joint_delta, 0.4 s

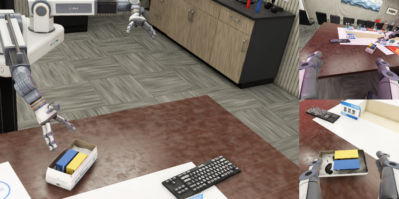R joints 51 83 102 37 -54 30, 549 -594 178, 70 -9 -71, -10 -99 3, 126, tips 0 -75 146, 12 74 147, -12 74 147. L joints 27 94 94 70 -90 11, 618 201 366, 45 -82 -34, -85 -52 12, 126, tips 0 75 145, 12 -74 147, -12 -74 147. Torso joints 666. Camera 1098 -1781 1119, -17 86 -49, 96 26 12

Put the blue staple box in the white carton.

R523564489501462500500t500500500i500500500m500500500
